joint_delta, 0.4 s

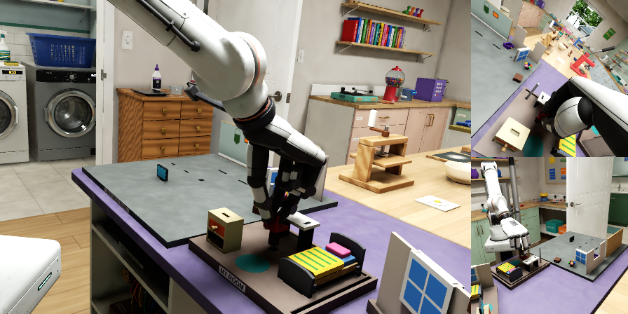R joints -11 1 122 33 31 -67, 560 189 101, 3 3 -100, 78 62 4, 1, tips 22 55 176, 33 77 178, 9 77 177, -14 60 80, -31 60 73. Torso joints 403. Base. Camera 473 -488 378, 2 97 -26, 100 1 10

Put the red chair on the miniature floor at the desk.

R499504507526489474499t502516495i498491497m499492497r500500500l501499500 B500500500
